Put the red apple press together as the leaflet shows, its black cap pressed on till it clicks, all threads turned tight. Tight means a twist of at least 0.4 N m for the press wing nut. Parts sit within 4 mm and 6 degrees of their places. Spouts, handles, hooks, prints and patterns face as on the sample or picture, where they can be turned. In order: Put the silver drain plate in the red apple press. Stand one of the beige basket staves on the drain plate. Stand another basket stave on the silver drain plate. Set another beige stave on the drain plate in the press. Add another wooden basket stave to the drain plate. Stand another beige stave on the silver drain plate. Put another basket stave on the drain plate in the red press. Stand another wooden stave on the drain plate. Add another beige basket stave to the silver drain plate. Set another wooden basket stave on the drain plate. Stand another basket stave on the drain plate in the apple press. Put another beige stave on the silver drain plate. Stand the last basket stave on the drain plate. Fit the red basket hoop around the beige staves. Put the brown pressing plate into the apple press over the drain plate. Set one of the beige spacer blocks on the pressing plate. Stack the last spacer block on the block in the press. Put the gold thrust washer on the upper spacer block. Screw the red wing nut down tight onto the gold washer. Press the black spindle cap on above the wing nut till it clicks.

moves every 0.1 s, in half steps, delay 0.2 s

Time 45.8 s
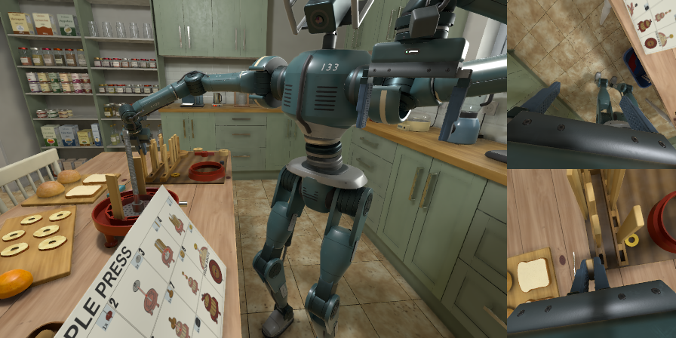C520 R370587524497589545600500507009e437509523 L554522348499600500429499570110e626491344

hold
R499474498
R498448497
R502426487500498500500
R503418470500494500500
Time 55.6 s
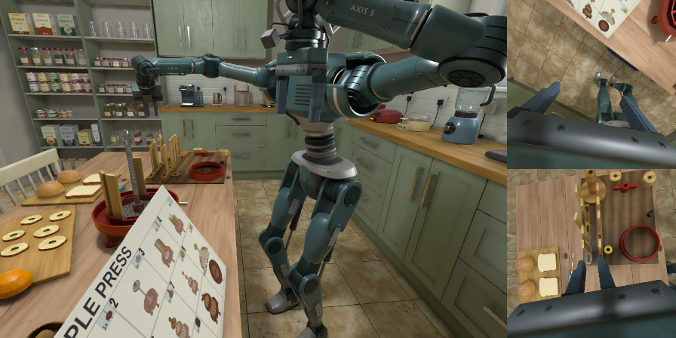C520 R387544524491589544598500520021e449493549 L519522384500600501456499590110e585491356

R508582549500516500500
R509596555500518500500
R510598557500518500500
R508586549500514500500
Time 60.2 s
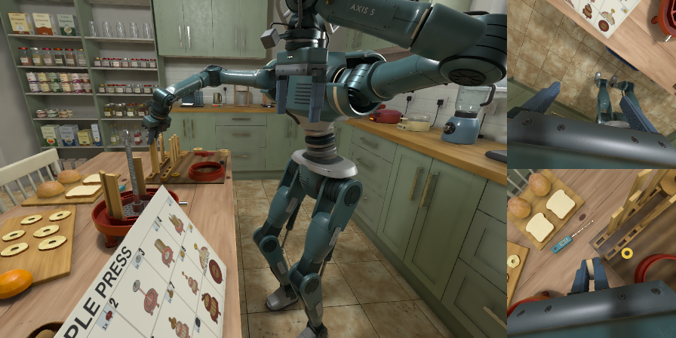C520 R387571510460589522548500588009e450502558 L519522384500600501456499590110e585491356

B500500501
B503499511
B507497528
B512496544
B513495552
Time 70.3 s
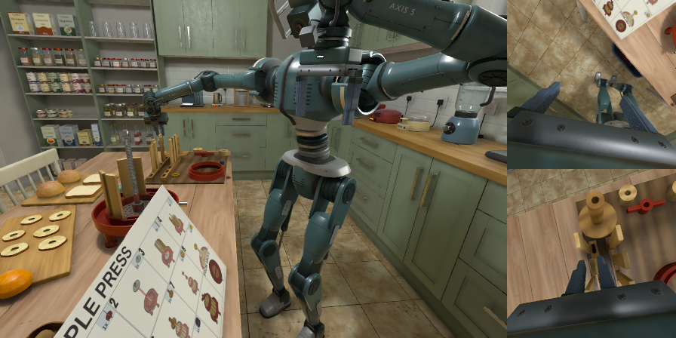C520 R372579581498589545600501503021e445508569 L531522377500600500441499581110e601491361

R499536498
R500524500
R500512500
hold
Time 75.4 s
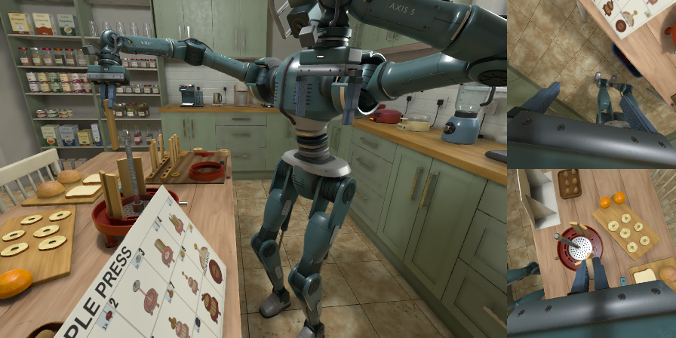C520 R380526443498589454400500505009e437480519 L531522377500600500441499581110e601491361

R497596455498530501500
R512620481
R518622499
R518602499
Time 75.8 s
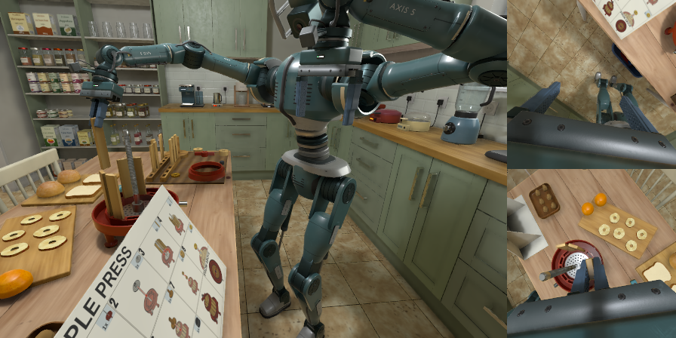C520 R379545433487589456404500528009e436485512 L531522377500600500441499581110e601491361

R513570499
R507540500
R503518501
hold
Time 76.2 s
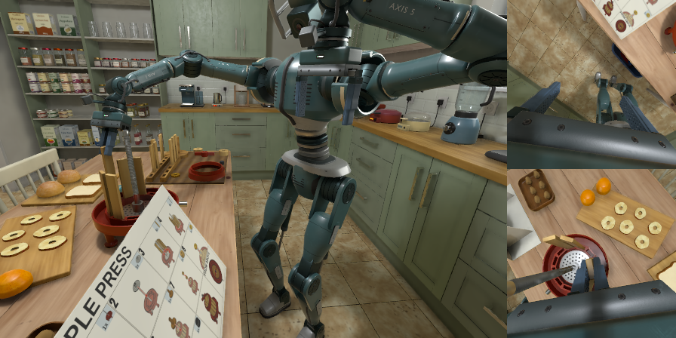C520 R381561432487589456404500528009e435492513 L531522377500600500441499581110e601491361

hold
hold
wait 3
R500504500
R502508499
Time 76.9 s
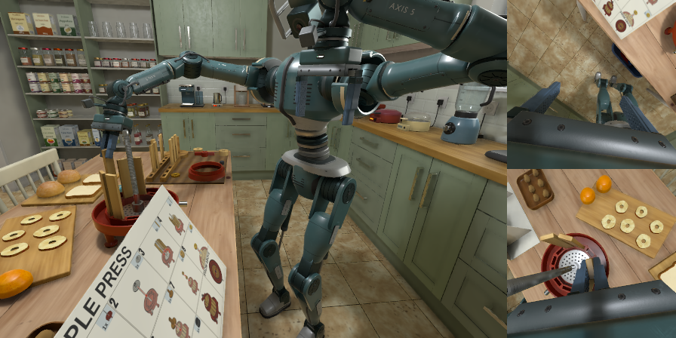C520 R382562432487589456404500528009e435492513 L531522377500600500441499581110e601491361

R503510498
R503510498
R502510499
R502510499
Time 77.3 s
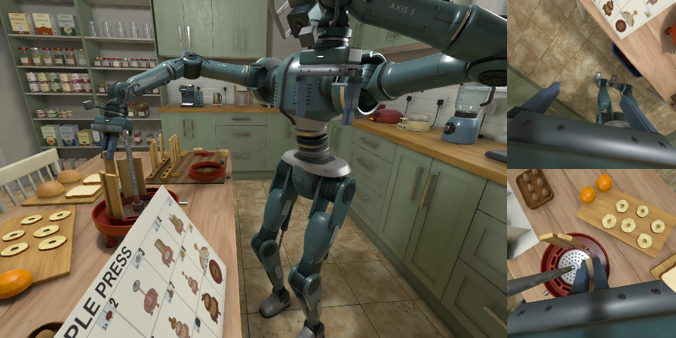C520 R382563432487589456404500528009e434493512 L531522377500600500441499581110e601491361

R502510499500498500500
R502510499
R502510499
R500510500
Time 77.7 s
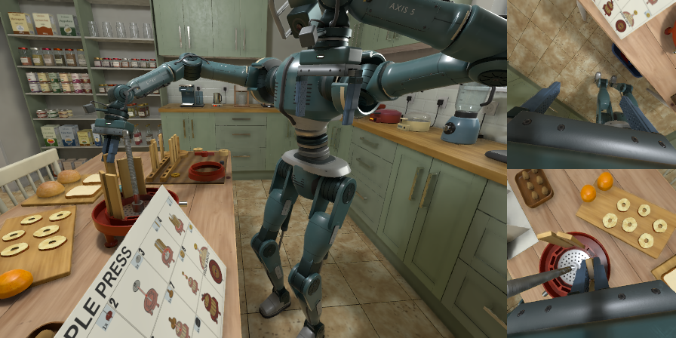C520 R382566432488589456404500527009e434494512 L531522377500600500441499581110e601491361

R500510500
R500510500
R500512500
R500512500
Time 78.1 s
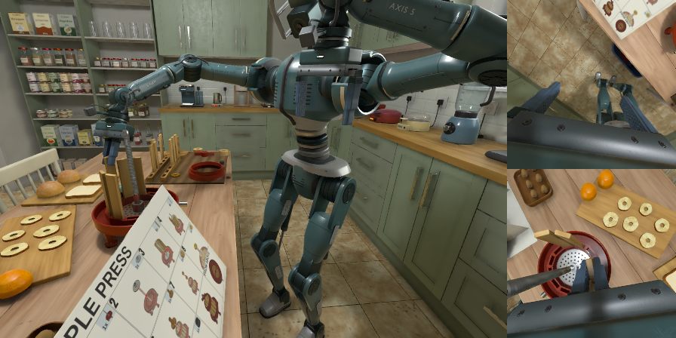C520 R382568432488589456404500527009e434495512 L531522377500600500441499581110e601491361

R500510500
R500510500
R500510500
R500510500
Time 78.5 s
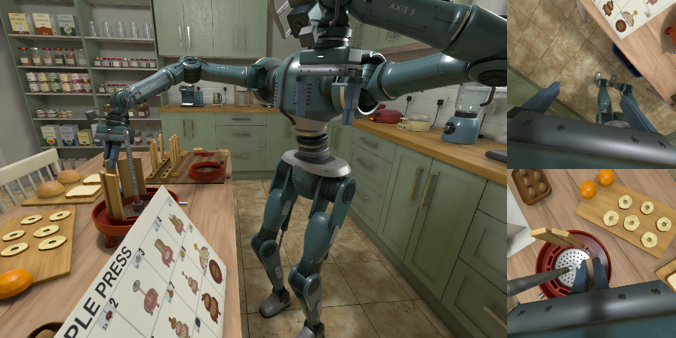C520 R382570432487589456404500527009e434497511 L531522377500600500441499581110e601491361

R500508500
R500508500
R500506500
hold
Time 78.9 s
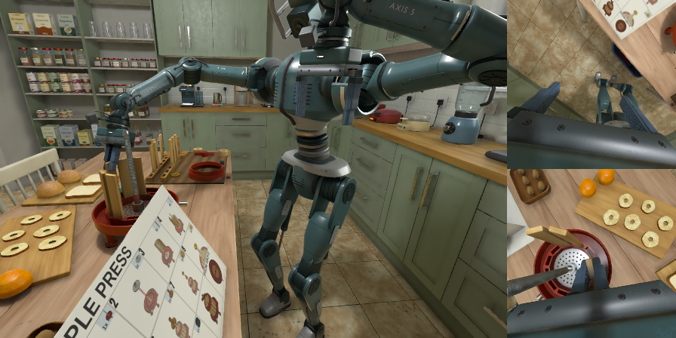C520 R382572432487589456404500527009e434498511 L531522377500600500441499581110e601491361

hold
R500500500500500500512
hold
hold
hold
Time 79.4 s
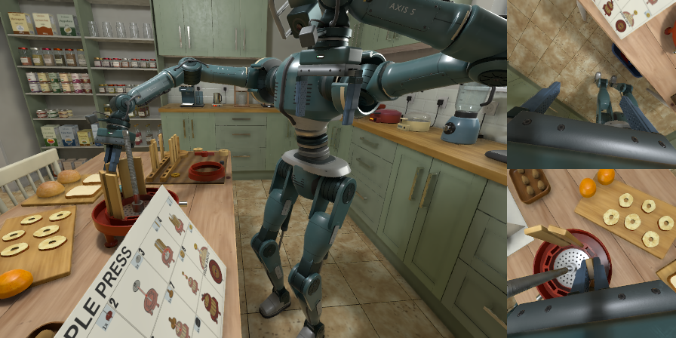C520 R382573432487589456404500527015e434498511 L531522377500600500441499581110e601491361

R500486500
R500460500
R499440514
R497436539500498500500
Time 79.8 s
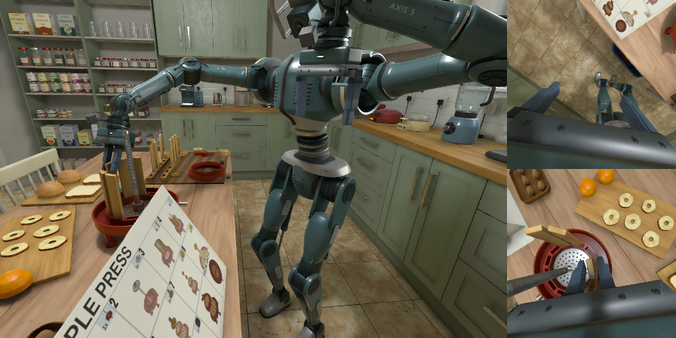C520 R382571432488589456404500527021e434496512 L531522377500600500441499581110e601491361

R494456573500494500500
R494490608499490498500
R491514628499488498500
R492520632500488500500e507526614
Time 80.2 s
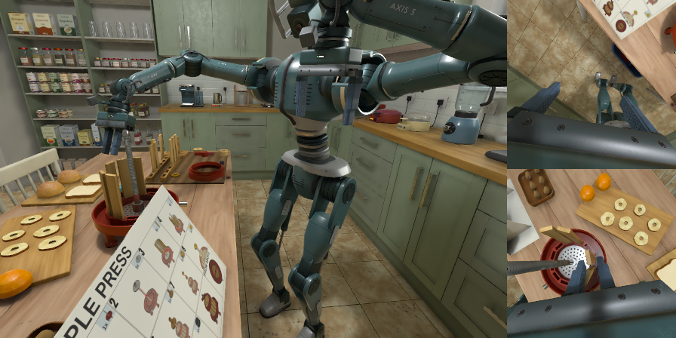C520 R381560446489589455403500523021e434490526 L531522377500600501441499581110e601491361

R493520634502488499500e514536610
R493520634502490499500
R490520633502490499500
R490522633502488499500
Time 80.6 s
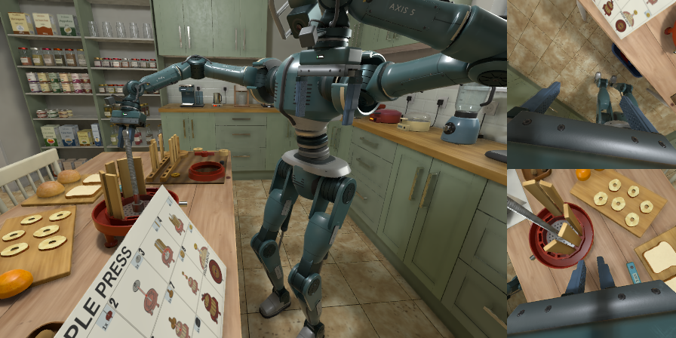C520 R379564472493589454401500516021e436495550 L531522377499600501441499581110e601491361

R490520633500488500500
R490520633500490500500
R490520633502490499500
R490520633503490501500
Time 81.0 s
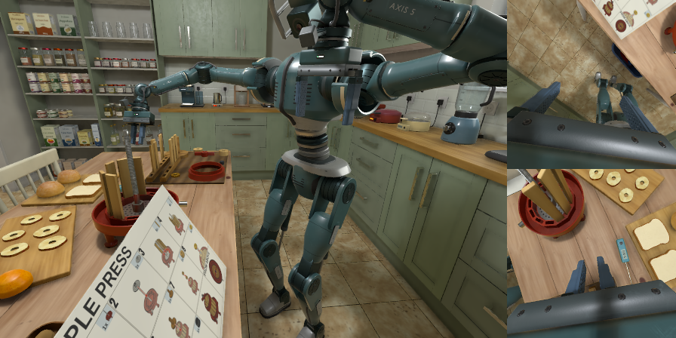C520 R377569505497589454400500507021e443501565 L531522377500600501441499581110e601491361

R492522625502490499500
R492526609502490499500
R493526576
R497526539500496500500
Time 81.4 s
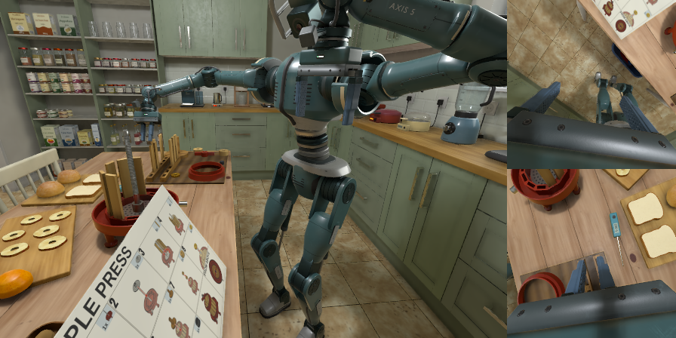C520 R376573529500589454400501501021e446505571 L531522377500600500441499581110e601491361

R499520514
hold
hold
hold
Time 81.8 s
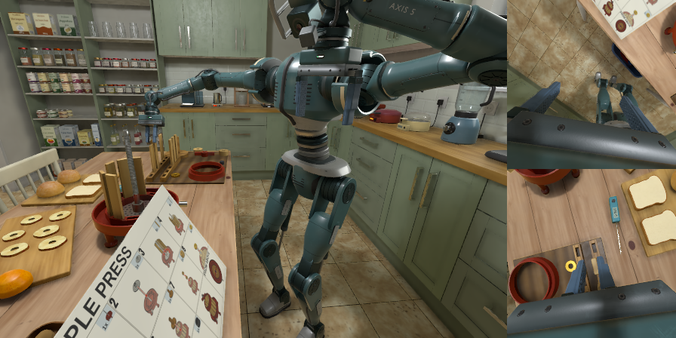C520 R375577537501589454400500498021e446506570 L531522377500600500441499581110e601491361

hold
hold
R497518499
R493534500500498500500
R496540500
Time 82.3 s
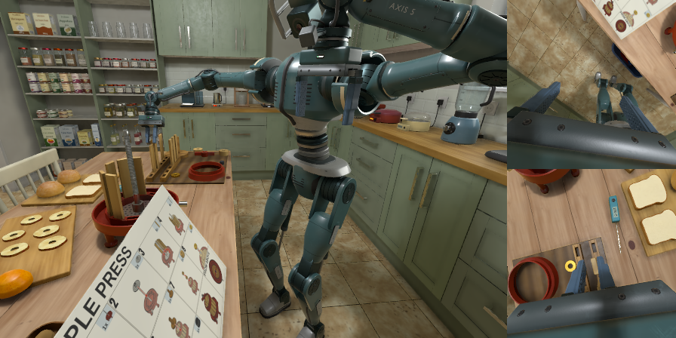C520 R375579536501589454400500498021e445507570 L531522377500600500441499581110e601491361

R497534499
R500522500
R500510500
R500504500
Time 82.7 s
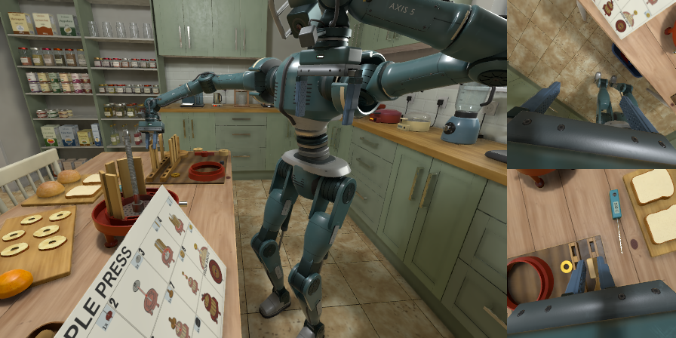C520 R374586536502589454400500497021e443510566 L531522377500600500441499581110e601491361

hold
hold
R500500500500500500478
hold
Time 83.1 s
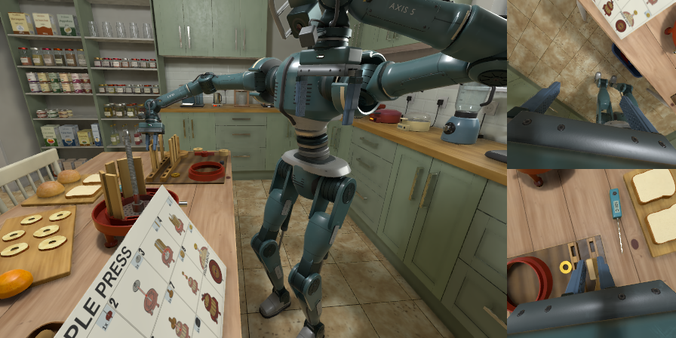C520 R374586536502589454400500497021e443510566 L531522377500600500441499581110e601491361

hold
hold
hold
hold
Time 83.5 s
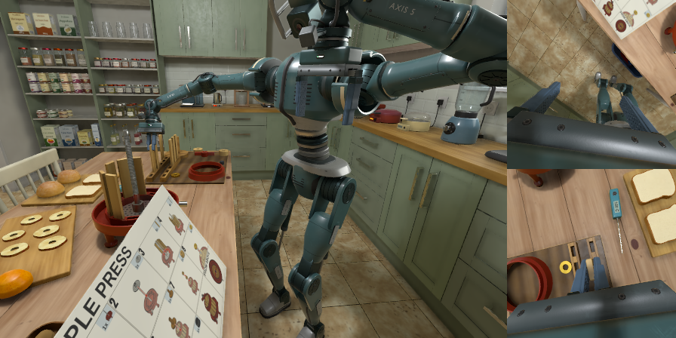C520 R374586536502589454400500497009e443510566 L531522377500600500441499581110e601491361

R500478500
R500454500
R500434500
R500420500e513466518 Le500502500
R499402498
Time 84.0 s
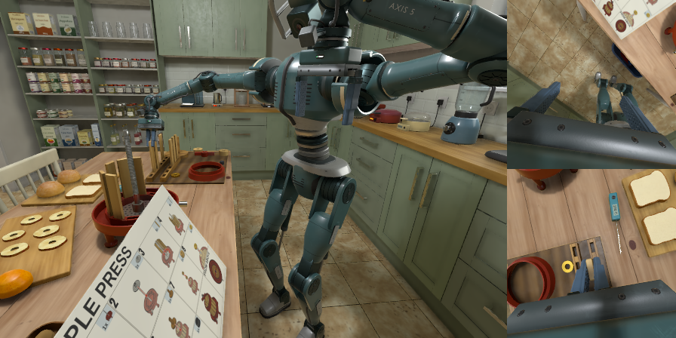C520 R374578536502589455400500497009e445507569 L531522377500600500441499581110e601491361

R499388498
R498382501
R498386501501500502500
R497402499
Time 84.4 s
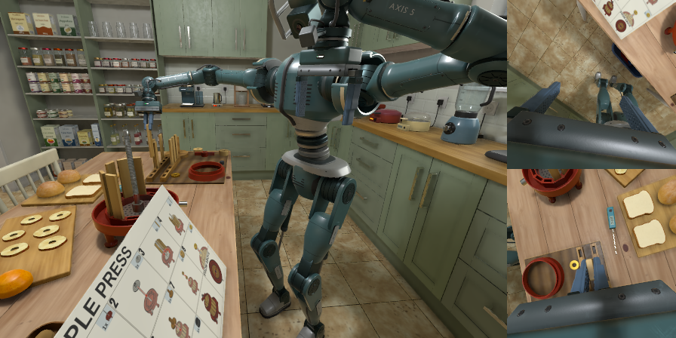C520 R374555536502589454400500497009e447500572 L531522377500600500441499581110e601491361

R499422498
R499448498
R499470498
R500488500
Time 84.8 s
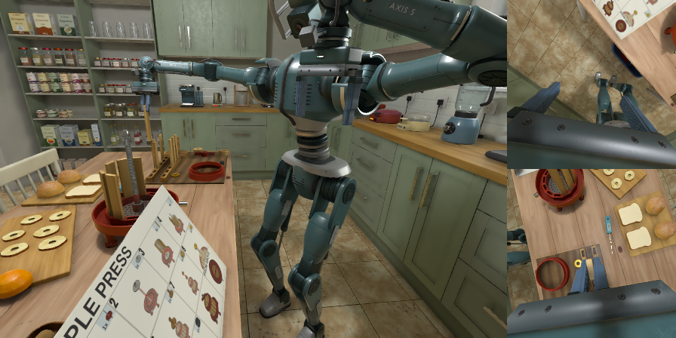C520 R374538536501589455400500497009e447496572 L531522377500600500441499581110e601491361

hold
hold
hold
B500500504
B499501516
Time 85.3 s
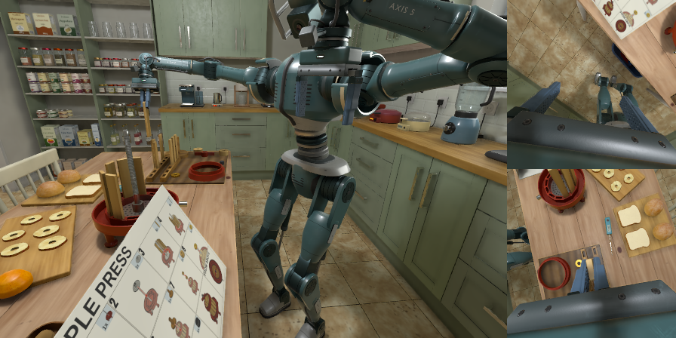C520 R374536536501589455400500497009e447495572 L531522377500600500441499581110e601491361

B498501534
B498502550
B498502561
B497502566
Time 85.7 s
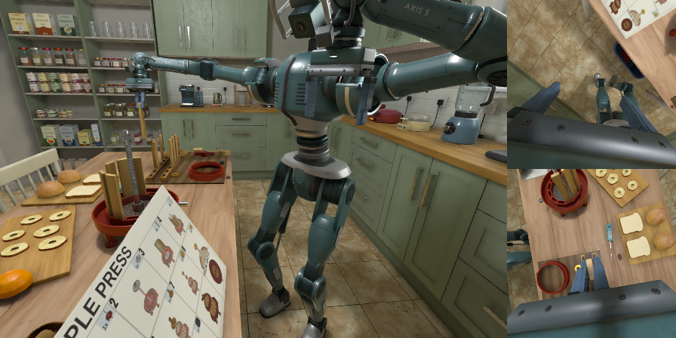C520 R370536516506589455401500485009e441495562 L544522376500600500432499574110e613491366

B497502566
B497502560
B498502549
B499502533
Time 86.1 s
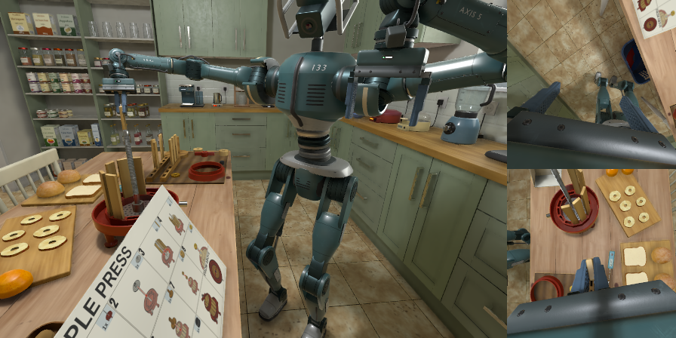C520 R370536484514589457405500469009e430495539 L565522376499600500421499561110e636491380

B499501516
hold
hold
hold
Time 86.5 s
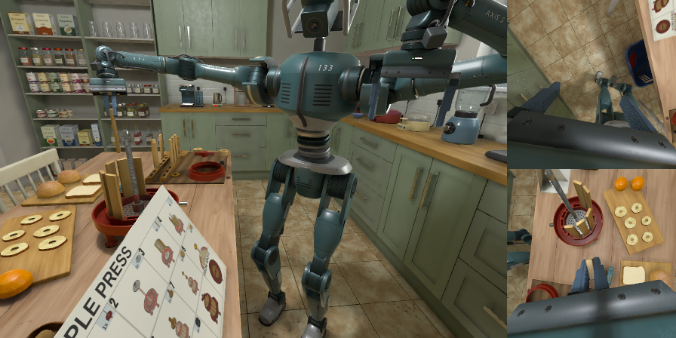C520 R371536473517589458407500463009e428495531 L573522376499600500417499556110e644491385

hold
hold
hold
hold
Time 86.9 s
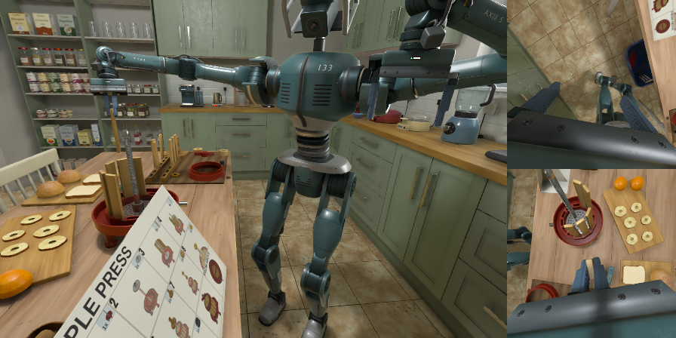C520 R371536473517589458407500463009e428495531 L572522377499600500417499556110e644491385

R517490485500502500500
R536480467500504500500
R557468446500504500500
R565460429500506500500
R558454408499508498500
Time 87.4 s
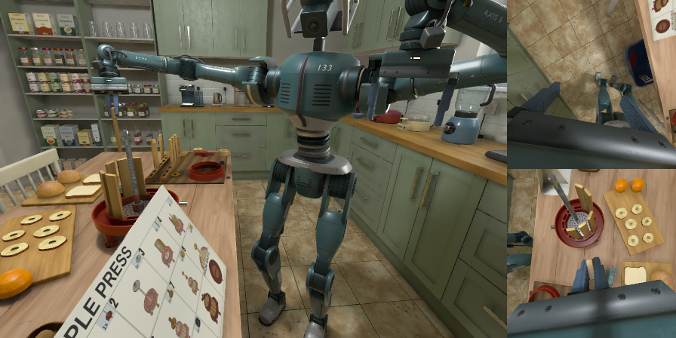C520 R378533467516589458406500465009e429495534 L572522377499600500417499556110e644491385

R538458394499508498500
R509470384500508500500
R481486381500508500500e489464390
R466496383498506501500e495472373
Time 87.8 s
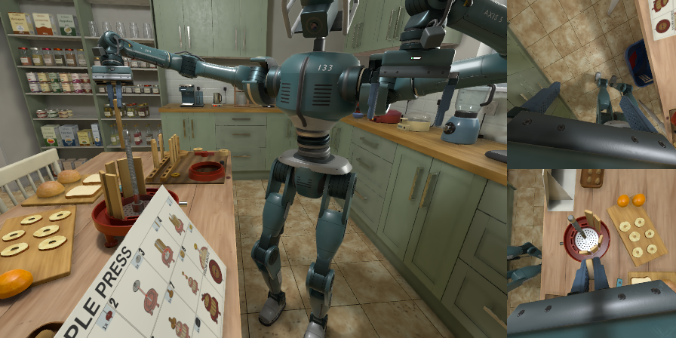C520 R386524448514589457405500470009e427490524 L572522377499600500417499556110e644491385

R461506390498506501500e504488364
R472540417
R487582450501504502500
R500612484
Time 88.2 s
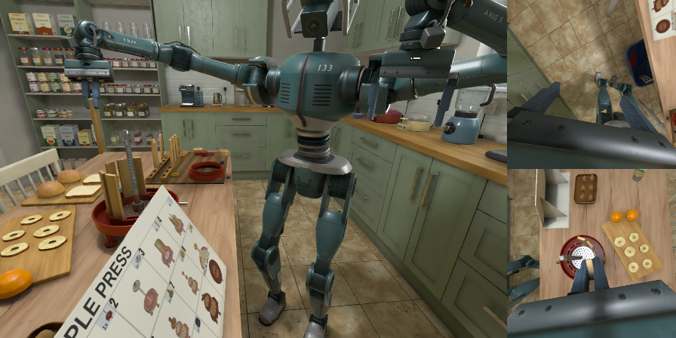C520 R380525424512589456403501474009e428487497 L572522376499600500417499556110e644491385

R512622500498500501500
R516610507
R515592505
R510564506
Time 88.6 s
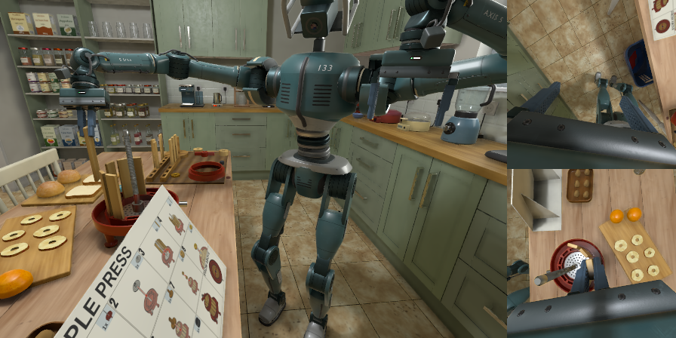C520 R381548420511589456403500476009e425497500 L572522377499600500417499556110e644491385

R506538503
R503516501
R501506502
hold
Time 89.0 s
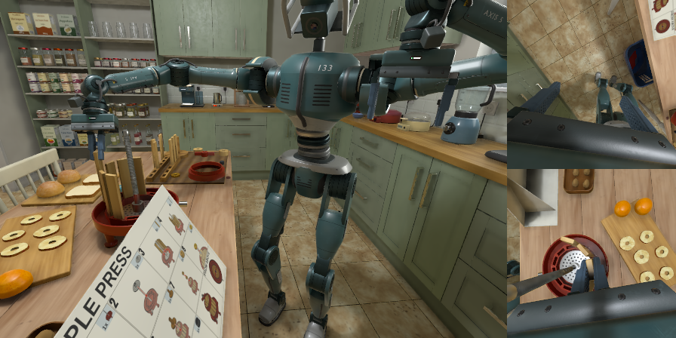C520 R383561420511589456403500476009e425500502 L572522377499600500417499556110e644491385

hold
hold
R500500500
R500506500499500498500
R501510502
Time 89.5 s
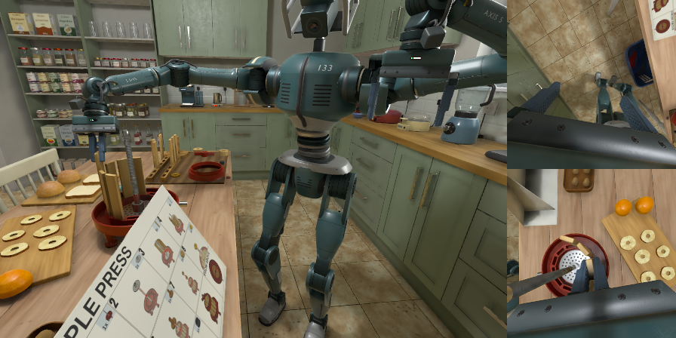C520 R383561421511589456403500476009e425500502 L572522376499600500417499556110e644491385

R502510503
R502510503
R502512503
R501512502497500499500
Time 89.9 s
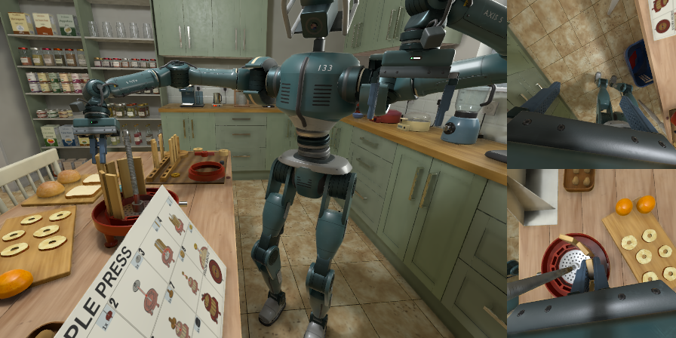C520 R383563421511589456403500476009e425502502 L572522377499600500417499556110e644491385

R501510502
R501510502
R503510501
R500510500
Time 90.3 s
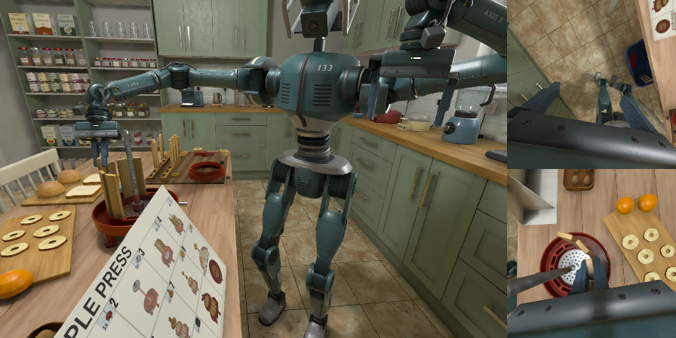C520 R383566422512588455403500476009e425503503 L572522377499600500417499556110e644491385

R500510500
R500512500
R502512499
R500512500
